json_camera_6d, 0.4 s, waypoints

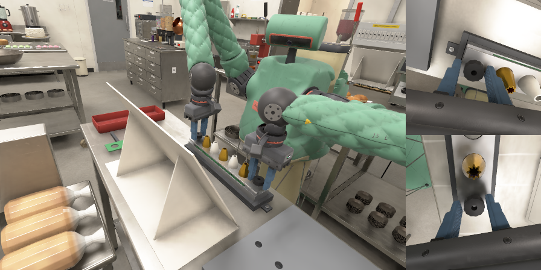R -16 -2 774, -7 88 47, -67 31 -67, 38. L 151 121 570, -7 88 47, -66 -40 64, 38. Camera 1273, 7 -88 -47
{"right": {"position": [-0.016, -0.002, 0.774], "rotation": [0.735, 0.369, -0.569, -0.674, 0.306, -0.672], "gripper": 0.038}, "left": {"position": [0.151, 0.121, 0.570], "rotation": [-0.747, 0.266, -0.610, -0.661, -0.399, 0.635], "gripper": 0.038}}

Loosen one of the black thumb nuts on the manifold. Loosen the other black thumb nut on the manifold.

{"right": {"position": [-0.015, -0.003, 0.773], "rotation": [0.907, 0.257, -0.334, -0.415, 0.406, -0.814], "gripper": 0.024}, "left": {"position": [0.151, 0.120, 0.570], "rotation": [-0.507, 0.376, -0.776, -0.859, -0.299, 0.416], "gripper": 0.025}}
